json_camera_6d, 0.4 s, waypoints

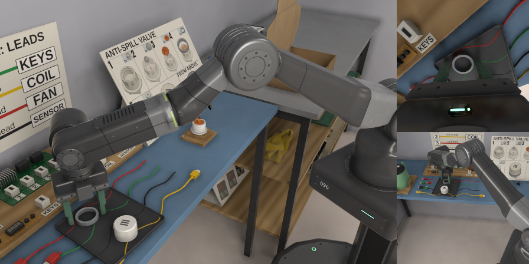R -257 187 868, -1 84 53, 88 -24 41, 62. Camera 644, 1 -84 -54
{"arm": {"position": [-0.257, 0.187, 0.868], "rotation": [-0.476, -0.476, 0.739, 0.879, -0.244, 0.409], "gripper": 0.062}}

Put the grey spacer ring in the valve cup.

{"arm": {"position": [-0.257, 0.184, 0.866], "rotation": [-0.476, -0.477, 0.739, 0.879, -0.243, 0.409], "gripper": 0.043}}
